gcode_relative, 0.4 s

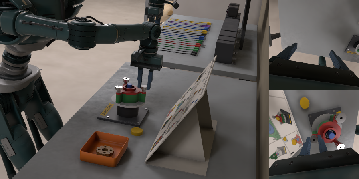R 505 -34 957, -1 0 -100, -100 -3 1, 25. L 440 352 1062, 0 0 -100, 0 -100 0, 110. Base. Camera 841 -1533 1540, -22 90 -37, 96 27 8

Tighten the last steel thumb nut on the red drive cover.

T1 G91 G1 X0.6 Y-0.6 Z0.0 A-0.3 B-0.6 C-39.3 S13.9
